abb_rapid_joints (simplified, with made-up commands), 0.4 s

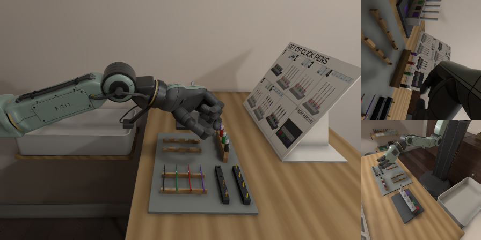R joints 5 12 97 8 -40 -75, 760 -60 931, 66 -54 -52, 66 75 8, 3, tips 22 40 129, 24 72 131, 8 52 89, -13 48 79. Torso joints 662. Camera 544 -578 1225, 20 88 -43, 98 -21 3
MoveAbsJ [4.6,11.5,96.8,8.4,-40.4,-74.7], v10, fine, tool0;
g_MoveTo 3.2;
Set_thumb [21.9,39.9,128.7];
Set_index [24.1,72.4,131.0];
Set_middle [7.6,52.1,89.3];
Set_ring [-13.3,48.2,79.3];
Set_torso [662.1];

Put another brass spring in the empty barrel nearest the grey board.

MoveAbsJ [14.9,13.5,91.7,21.5,-43.0,-85.5], v300, fine, tool0;
g_MoveTo 3.0;
Set_thumb [22.0,40.0,128.7];
Set_index [24.0,72.1,130.9];
Set_middle [7.4,52.5,89.1];
Set_ring [-13.3,48.2,79.4];
